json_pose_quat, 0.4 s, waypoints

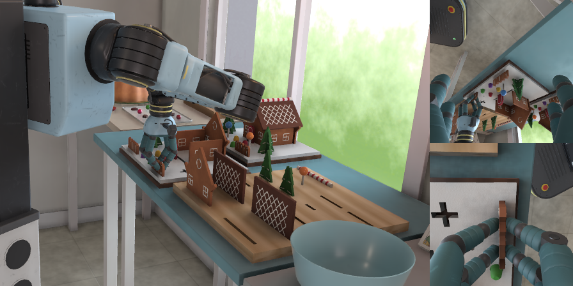R 412 -27 867, -2 0 -100, -87 49 2, 2, tips 19 -8 131, 19 10 131, -19 10 131, -19 -8 131. L 468 328 1044, 10 -43 -90, 98 22 1, 112, tips 19 66 131, 19 -66 131, -19 -66 131, -19 66 131. Base. Camera -704 -878 1352, 82 50 -29, 53 -84 6
{"right": {"position": [0.412, -0.027, 0.867], "rotation": [0.008, 0.505, -0.863, -0.007], "gripper": 0.002, "thumb": [0.019, -0.008, 0.131], "index": [0.019, 0.010, 0.131], "middle": [-0.019, 0.010, 0.131], "ring": [-0.019, -0.008, 0.131]}, "left": {"position": [0.468, 0.328, 1.044], "rotation": [0.179, 0.609, 0.760, -0.140], "gripper": 0.112, "thumb": [0.019, 0.066, 0.131], "index": [0.019, -0.066, 0.131], "middle": [-0.019, -0.066, 0.131], "ring": [-0.019, 0.066, 0.131]}, "base": [0.000, 0.000, 0.000]}

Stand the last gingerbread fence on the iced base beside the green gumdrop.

{"right": {"position": [0.411, -0.029, 0.866], "gripper": 0.000, "thumb": [0.019, 0.001, 0.128], "index": [0.019, -0.004, 0.124], "middle": [-0.019, -0.003, 0.125], "ring": [-0.019, 0.003, 0.125]}}
